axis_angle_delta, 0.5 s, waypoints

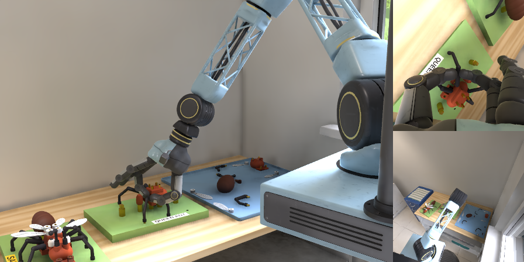R 671 85 861, 29 41 -87, 80 40 45, 3, tips 0 -15 158, 30 95 176, 0 12 161, -30 95 176. Camera -353 921 1361, 69 -69 -23, -71 -70 -2

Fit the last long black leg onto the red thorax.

position: 0.1 -0.1 -1.3; rotation: 0.59 0.80 -0.02 1.1; gripper: 0.0; thumb: 0.0 0.8 -0.5; index: 0.0 0.0 -0.1; middle: 0.0 -1.3 -0.7; ring: 0.0 0.0 0.0
